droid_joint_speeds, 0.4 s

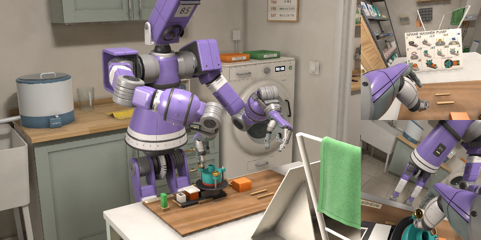R joints 95 24 -104 77 126 -87 -114, 389 -66 129, 0 1 -100, -95 32 0, 18, tips 15 24 124, 15 70 126, 6 43 74, -10 40 66. L joints 27 30 -7 116 35 -81 45, 484 193 163, 11 -46 -88, -97 -25 0, 23, tips 15 -20 125, 15 -73 126, 7 -43 74, -10 -40 66. Torso joints 535. Base. Camera 1665 -889 665, -84 49 -24, 51 86 -3

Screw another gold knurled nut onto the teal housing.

[-0.01, -0.03, 0.00, -0.02, -0.03, -0.04, -0.07, 0.83, 0.000, 0.006, 0.000, 0.000, -0.007, 0.000, 0.000, 0.000, 0.000, 0.000, 0.000, 0.000, 0.00, 0.00, 0.00, 0.00, 0.00, 0.00, 0.00, 0.76, 0.000, 0.000, 0.000, 0.000, 0.000, 0.000, 0.000, 0.000, 0.000, 0.000, 0.000, 0.000, 0.000, 0.000, 0.000, 0.000]
